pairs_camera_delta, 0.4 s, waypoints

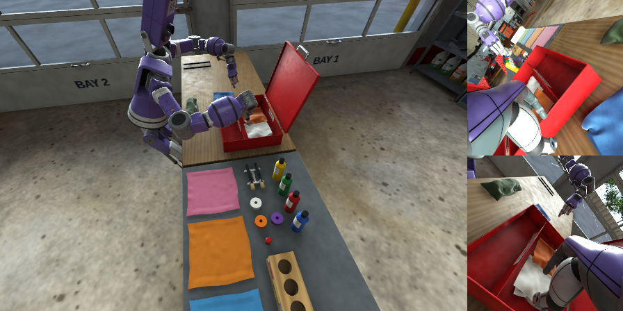R 76 -188 1033, 26 59 77, -18 -75 64, 21, tips 15 22 124, 15 72 126, 7 43 74, -10 40 66. L 4 -499 1367, 27 60 75, -3 -78 63, 22, tips 15 -21 124, 15 -72 125, 7 -44 75, -10 -40 66. Base. Camera 1734, -2 -64 -76

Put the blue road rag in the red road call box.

R: position x=+0 y=+0 z=+0 rotation rx=-0.1 ry=+0.0 rz=+0.0 grip=-1 thumb thumb_x=+0 thumb_y=+0 thumb_z=+0 index index_x=+0 index_y=-1 index_z=+0 middle middle_x=+0 middle_y=+0 middle_z=-1 ring ring_x=+0 ring_y=+0 ring_z=+0 | L: position x=-36 y=-31 z=+40 rotation rx=-1.7 ry=+1.6 rz=+2.2 grip=+1 thumb thumb_x=+0 thumb_y=+0 thumb_z=+0 index index_x=+0 index_y=+0 index_z=+0 middle middle_x=+0 middle_y=+0 middle_z=+0 ring ring_x=+0 ring_y=+0 ring_z=+0 | base forward=+0 left=+0 turn_left=+0.0
